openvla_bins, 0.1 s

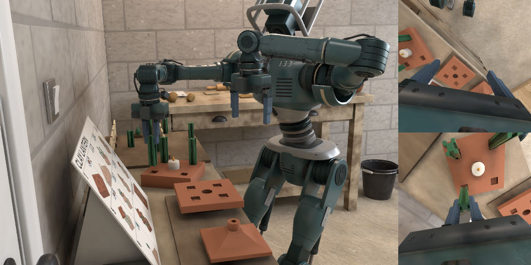R -152 23 1266, 2 97 25, 96 5 -27, 22. L 146 -46 1124, 3 97 24, 65 17 -74, 110. Base. Camera 479, -3 -97 -24

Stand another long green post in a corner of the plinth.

128 130 128 128 128 128 36 128 128 128 128 128 128 255 128 128 128
